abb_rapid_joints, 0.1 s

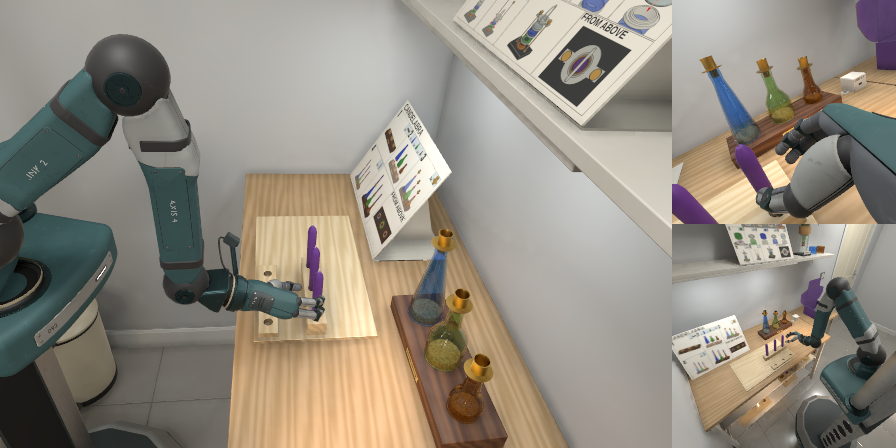R joints -20 40 141 -68 71, 511 205 123, 42 76 -50, 88 -48 0, 42, tips 16 19 124, 21 76 125, 4 76 125. Torso joints 671. Base. Camera 634 -458 793, -10 80 -59, 98 17 7
MoveAbsJ [-20.2,40.2,140.8,-67.6,71.1], vmax, fine, tool0;
g_MoveTo 42.2;
Set_thumb [15.6,19.0,124.3];
Set_index [21.4,75.9,125.1];
Set_middle [3.8,76.4,125.1];
Set_torso [671.3];
Set_base [0.0,0.0,0.0];

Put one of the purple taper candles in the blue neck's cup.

MoveAbsJ [-21.4,42.3,138.1,-67.0,71.0], vmax, fine, tool0;
g_MoveTo 35.7;
Set_thumb [15.6,23.0,124.3];
Set_index [21.4,73.9,125.1];
Set_middle [3.8,74.4,125.1];
Set_base [0.1,0.0,0.0];
